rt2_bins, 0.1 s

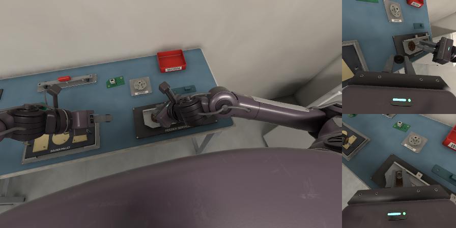R 416 -32 79, 54 44 -72, 63 -77 0, 16. L 401 145 120, 27 -63 -73, -35 -77 54, 27. Base. Head -14 62. Camera 116 -14 613, 45 -11 -89, -24 -97 0

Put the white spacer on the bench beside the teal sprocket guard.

0 134 125 130 126 128 127 255 128 128 128 128 128 128 255 128 128 128 128 128
